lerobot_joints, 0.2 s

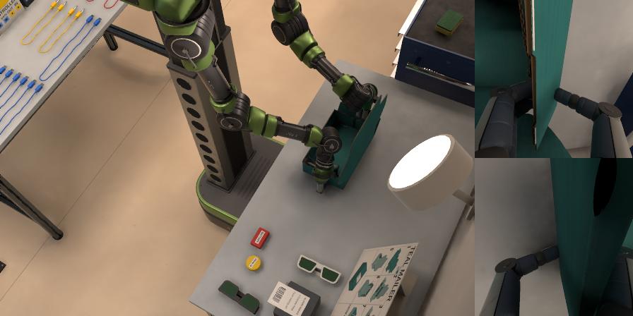R joints -23 5 66 -33 -83 -56, 451 -120 2, 9 11 -99, 2 99 11, 4, tips 0 1 127, 12 22 129, -12 22 129. L joints -21 4 79 -46 -98 -69, 465 182 85, 5 14 -99, 1 99 14, 0, tips 0 7 127, 12 -7 130, -12 -7 130. Torso joints 807. Base. Camera 821 -953 1832, -34 37 -86, 85 51 -12
{"right_j1.pos": -22.8, "right_j2.pos": 5.0, "right_j3.pos": 65.8, "right_j4.pos": -32.7, "right_j5.pos": -83.1, "right_j6.pos": -56.4, "right_grip.pos": 3, "right_thumb_x.pos": 0.0, "right_thumb_y.pos": 0.8, "right_thumb_z.pos": 126.9, "right_index_x.pos": 11.5, "right_index_y.pos": 21.7, "right_index_z.pos": 129.4, "right_middle_x.pos": -11.5, "right_middle_y.pos": 22.0, "right_middle_z.pos": 129.4, "left_j1.pos": -20.8, "left_j2.pos": 3.9, "left_j3.pos": 78.7, "left_j4.pos": -46.0, "left_j5.pos": -97.5, "left_j6.pos": -69.2, "left_grip.pos": 0, "left_thumb_x.pos": 0.0, "left_thumb_y.pos": 7.4, "left_thumb_z.pos": 127.0, "left_index_x.pos": 11.5, "left_index_y.pos": -6.7, "left_index_z.pos": 129.7, "left_middle_x.pos": -11.5, "left_middle_y.pos": -6.8, "left_middle_z.pos": 130.2, "t1.pos": 807.4, "forward.pos": 0.0, "left.pos": 0.0, "turn_left.pos": 0.0}

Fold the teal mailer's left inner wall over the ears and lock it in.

{"right_j1.pos": -23.0, "right_j2.pos": 5.3, "right_j3.pos": 64.7, "right_j4.pos": -32.8, "right_j5.pos": -82.8, "right_j6.pos": -55.9, "right_grip.pos": 0, "right_thumb_x.pos": 0.0, "right_thumb_y.pos": 5.9, "right_thumb_z.pos": 124.7, "right_index_x.pos": 11.5, "right_index_y.pos": 15.9, "right_index_z.pos": 127.6, "right_middle_x.pos": -11.5, "right_middle_y.pos": 16.9, "right_middle_z.pos": 128.3, "left_j1.pos": -20.5, "left_j2.pos": 3.9, "left_j3.pos": 78.4, "left_j4.pos": -45.9, "left_j5.pos": -97.1, "left_j6.pos": -69.0, "left_grip.pos": 0, "left_thumb_x.pos": 0.0, "left_thumb_y.pos": -5.6, "left_thumb_z.pos": 119.0, "left_index_x.pos": 11.5, "left_index_y.pos": 5.1, "left_index_z.pos": 122.0, "left_middle_x.pos": -11.5, "left_middle_y.pos": 6.0, "left_middle_z.pos": 121.5, "t1.pos": 806.9, "forward.pos": 0.0, "left.pos": 0.1, "turn_left.pos": 0.0}
